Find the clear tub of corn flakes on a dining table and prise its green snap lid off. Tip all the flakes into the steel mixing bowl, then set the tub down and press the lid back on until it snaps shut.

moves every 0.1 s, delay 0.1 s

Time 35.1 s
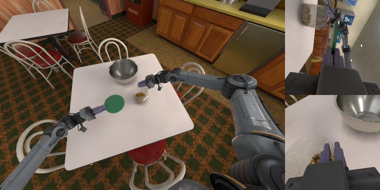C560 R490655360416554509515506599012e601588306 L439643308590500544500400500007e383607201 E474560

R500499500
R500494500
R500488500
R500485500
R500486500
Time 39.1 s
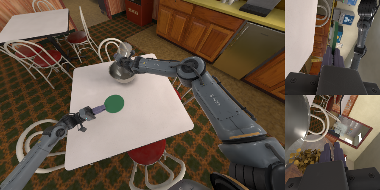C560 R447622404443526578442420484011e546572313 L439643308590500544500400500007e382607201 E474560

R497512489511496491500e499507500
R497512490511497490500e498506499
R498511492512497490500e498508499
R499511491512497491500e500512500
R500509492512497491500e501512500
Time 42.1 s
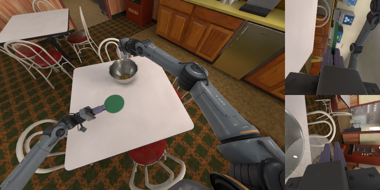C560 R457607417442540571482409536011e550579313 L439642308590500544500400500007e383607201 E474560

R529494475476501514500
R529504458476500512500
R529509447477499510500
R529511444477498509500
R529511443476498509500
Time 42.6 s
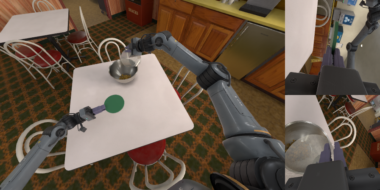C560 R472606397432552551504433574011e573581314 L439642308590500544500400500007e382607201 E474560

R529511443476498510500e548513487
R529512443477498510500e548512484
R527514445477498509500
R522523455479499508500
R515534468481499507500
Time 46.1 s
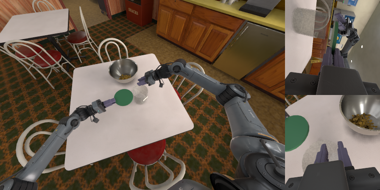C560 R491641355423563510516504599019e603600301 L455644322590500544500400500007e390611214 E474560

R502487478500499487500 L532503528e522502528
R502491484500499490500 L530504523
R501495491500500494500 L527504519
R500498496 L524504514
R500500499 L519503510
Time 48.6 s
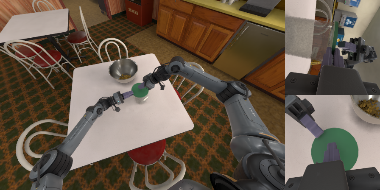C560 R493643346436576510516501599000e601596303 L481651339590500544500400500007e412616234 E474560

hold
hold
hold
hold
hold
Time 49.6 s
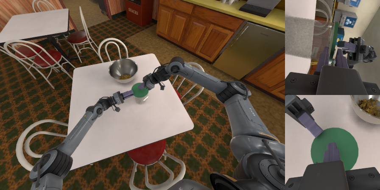C560 R493645346436576510516501599000e601596303 L481651339590500544500400500019e412616234 E474560

R500511499
R500510499
R501509498
R502512497
R502514497
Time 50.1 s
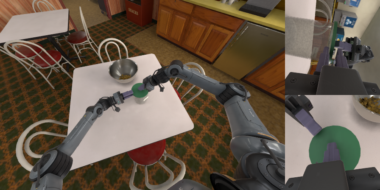C560 R492648346435575510516500599000e602598302 L481651340590500544500400500019e412616234 E474560

R502516496
R502519496
R503520495
hold
hold
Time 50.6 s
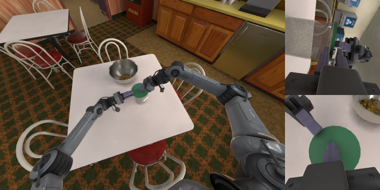C560 R493648346434574511516500599000e603599301 L481651340590500544500400500019e412616234 E474560

hold
R503522495
R503524494
R503526494
R504528493
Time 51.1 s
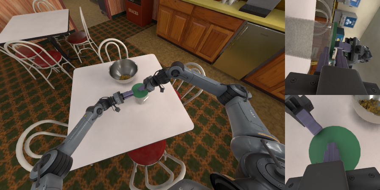C560 R493648346433574511516500599000e603599301 L481651340590500544500400500019e412616234 E474560

R504529493
hold
hold
R503524494
R502518495
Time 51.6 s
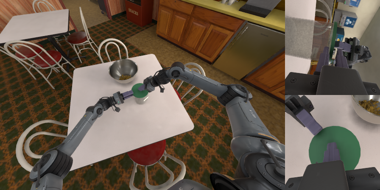C560 R493648345433573511516500599000e604599300 L481651340590500544500400500019e412616234 E474560

R501510497e493497505
R500501498
R499492499
R499485500
R499487502 L500500500
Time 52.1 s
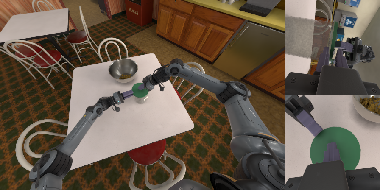C560 R492645345436576510516501599000e602597303 L481650339590500544500400500019e412616234 E474560

R500495501
hold
hold
R505496499500500500540 L497501499
R510490499500500500540 L494500497500500500540
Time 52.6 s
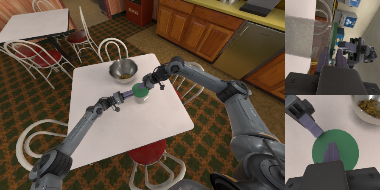C560 R492643346436576510516501599000e601596303 L481650339590500544500400500019e412616234 E474560

R518481498500500500540 L488499494500500500540
R525474496500500500540 L482498490500500500540
R528471496500499500540 L474493486500500500540
R527473496500499500540 L468488483500500500540
R520480497500500500540 L463484482500500500540e472488479
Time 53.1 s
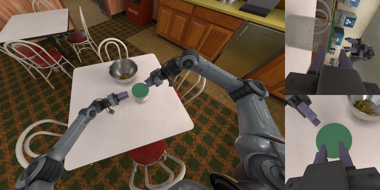C560 R505630344436576510515500599036e610590300 L471648334590500544500400500042e405615229 E474560

R513487498500500500540 L464484482500500500540e473486480
R506494499500500500536 L472487486500500500531
L483492491
L493496496
hold
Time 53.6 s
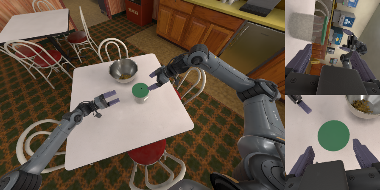C560 R510625343436576510516500599094e616586297 L456641327590500544500400500094e393610219 E474560

hold
hold
hold
hold
hold
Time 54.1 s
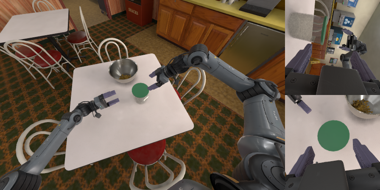C560 R510625343436576510516500599094e616586298 L456641327590500544500400500094e393610219 E474560

hold
hold
hold
hold
hold
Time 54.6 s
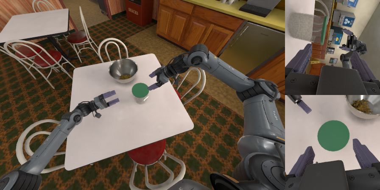C560 R510626343436576510516500599094e615586298 L456641327590500544500400500094e393610219 E474560

hold
hold
hold
hold
hold
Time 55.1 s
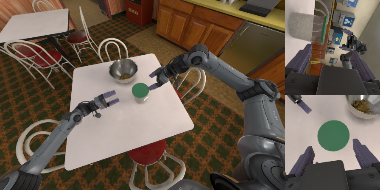C560 R510626343436576510516500599094e615586298 L456641327590500544500400500094e393610219 E474560

done
